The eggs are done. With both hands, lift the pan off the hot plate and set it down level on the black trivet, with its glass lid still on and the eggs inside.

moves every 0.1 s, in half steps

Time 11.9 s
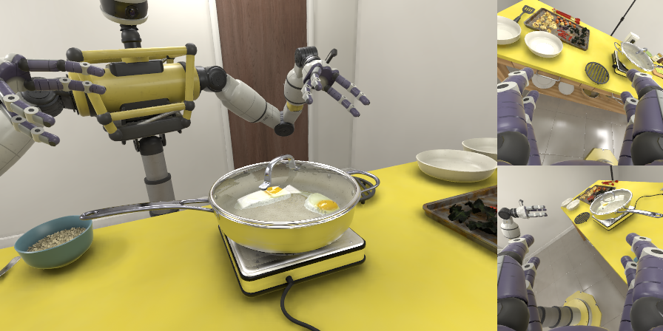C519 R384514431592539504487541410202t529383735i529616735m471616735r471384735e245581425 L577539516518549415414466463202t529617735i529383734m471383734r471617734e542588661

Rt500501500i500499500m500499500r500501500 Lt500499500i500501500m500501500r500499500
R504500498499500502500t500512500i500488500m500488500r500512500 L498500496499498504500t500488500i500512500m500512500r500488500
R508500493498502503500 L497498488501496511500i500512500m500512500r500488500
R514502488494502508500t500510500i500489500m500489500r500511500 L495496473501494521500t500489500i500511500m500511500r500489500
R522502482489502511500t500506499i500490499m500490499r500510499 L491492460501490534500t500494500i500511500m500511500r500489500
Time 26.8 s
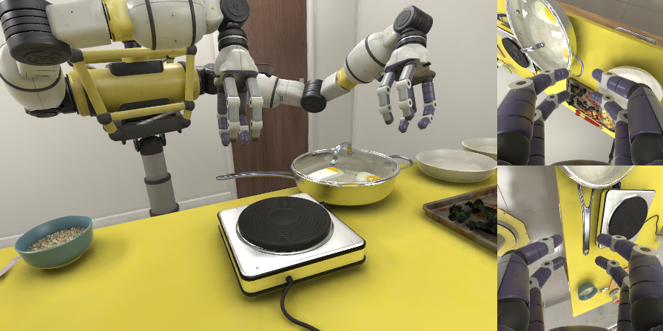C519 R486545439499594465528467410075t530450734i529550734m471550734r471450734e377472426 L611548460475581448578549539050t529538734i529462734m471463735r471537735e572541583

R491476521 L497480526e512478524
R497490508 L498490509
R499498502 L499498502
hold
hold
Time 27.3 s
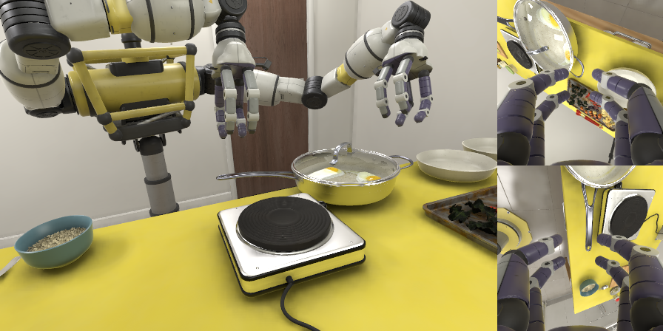C519 R485541442498594466528468410075t530450734i529550734m471550734r471450734e377469427 L611545463474582448578549538050t529538734i529462734m471462735r471537735e573538587

hold
hold
R501504498
hold
hold
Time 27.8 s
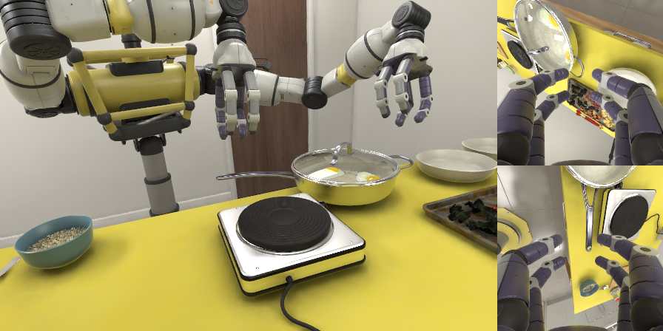C519 R485542442498594466528468410075t530450734i529550734m471550734r471450734e377470427 L611545463473581448578550538050t529538734i529462734m471462735r471537735e573538587

R500500500
L499500502
hold
hold
hold
hold
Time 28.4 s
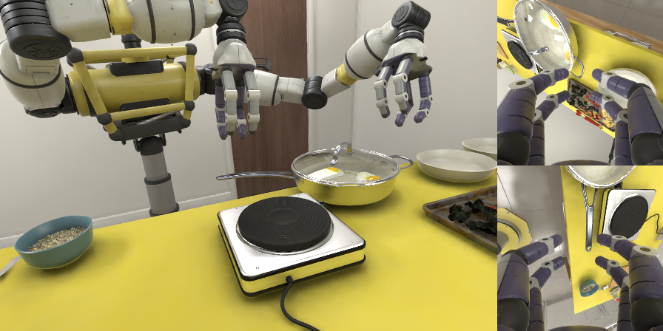C519 R485542442498594466528468410075t530450734i529550734m471550734r471450734e377470427 L611545463473581448578550538050t529538734i529462734m471462735r471537735e573538587

hold
hold
hold
hold
hold
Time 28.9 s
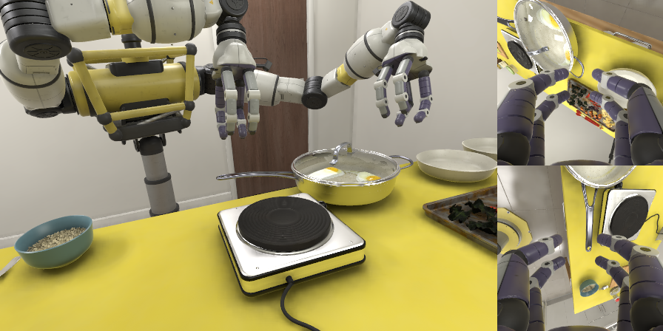C519 R485542442498594466528468410075t530450734i529550734m471550734r471450734e377470427 L611545463473581448578550538050t529538734i529462734m471462735r471537735e573538587

done
